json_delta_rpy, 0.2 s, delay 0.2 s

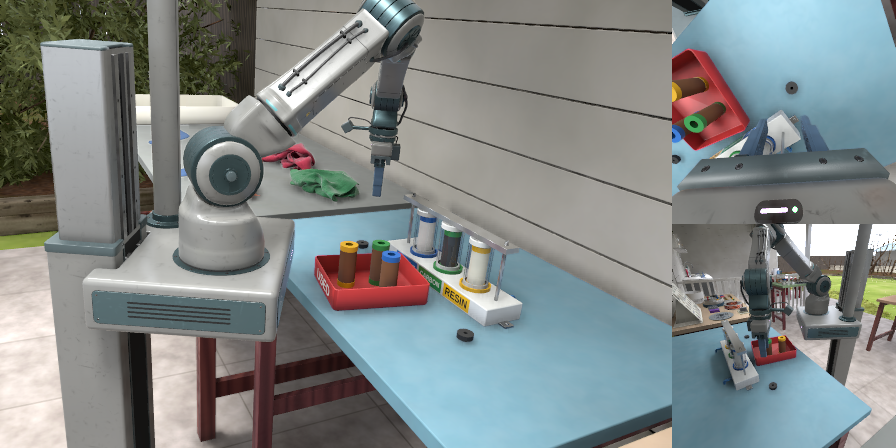R 353 446 169, -1 -1 -100, 6 100 -1, 47. Base. Camera 240 -913 557, 1 94 -34, 100 1 7

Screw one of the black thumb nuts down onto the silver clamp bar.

{"arm": {"position": {"x": -5.3, "y": 5.3, "z": -32.5}, "rotation": {"roll": 0.2, "pitch": -0.3, "yaw": 7.1}}}
